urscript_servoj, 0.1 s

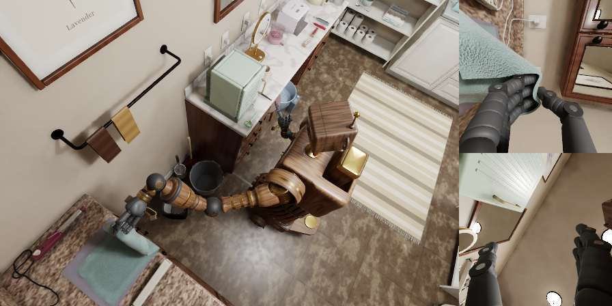R joints -40 16 136 13 58 -46, 314 -254 932, 44 9 90, -75 58 31, 126, tips 0 -75 145, 23 74 147, 0 74 147, -23 74 147. L joints 63 45 71 -40 -85 -141, 540 817 1113, 0 98 -18, 0 18 98, 3, tips 0 9 144, 23 -8 146, 0 -11 147, -23 -8 146. Torso joints 495. Camera 197 712 2105, 16 -40 -90, -82 -56 10
servoj([-0.6895, 0.2812, 2.3751, 0.2190, 1.0184, -0.8101]) # right
rq_move(0) # right
set_thumb([0.000, -0.075, 0.145]) # right
set_index([0.023, 0.074, 0.147]) # right
set_middle([0.000, 0.074, 0.147]) # right
set_ring([-0.023, 0.074, 0.147]) # right
servoj([1.0999, 0.7839, 1.2437, -0.6990, -1.4829, -2.4547]) # left
rq_move(249) # left
set_thumb([0.000, 0.009, 0.144]) # left
set_index([0.023, -0.008, 0.146]) # left
set_middle([0.000, -0.011, 0.147]) # left
set_ring([-0.023, -0.008, 0.146]) # left
set_torso([0.495])

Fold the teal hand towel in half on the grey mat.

servoj([1.1272, 0.7976, 1.1845, -0.6932, -1.4355, -2.4466]) # left
rq_move(255) # left
set_middle([0.000, -0.009, 0.146]) # left
set_ring([-0.023, -0.007, 0.146]) # left
